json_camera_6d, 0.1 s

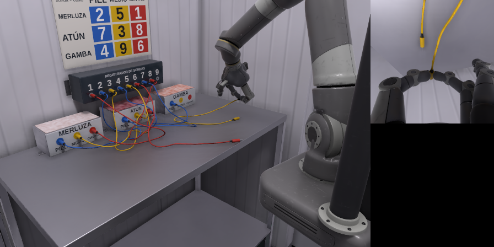R 239 -109 1253, 29 66 70, -58 -46 67, 4, tips 0 -16 158, 30 101 173, 0 11 161, -30 101 174. Base. Camera 475, -2 -92 -39
{"arm": {"position": [0.239, -0.109, 1.253], "rotation": [-0.765, 0.595, -0.247, -0.578, -0.463, 0.672], "gripper": 0.004, "thumb": [0.000, -0.016, 0.158], "index": [0.030, 0.101, 0.173], "middle": [0.000, 0.011, 0.161], "ring": [-0.030, 0.101, 0.174]}, "base": [0.000, 0.000, 0.000]}

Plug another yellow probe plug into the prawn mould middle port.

{"arm": {"position": [0.216, -0.108, 1.256], "rotation": [-0.646, 0.647, -0.405, -0.753, -0.455, 0.475], "gripper": 0.000, "thumb": [0.000, -0.005, 0.151], "index": [0.030, 0.098, 0.174], "middle": [0.000, -0.006, 0.151], "ring": [-0.030, 0.098, 0.175]}, "base": [0.000, 0.000, 0.000]}
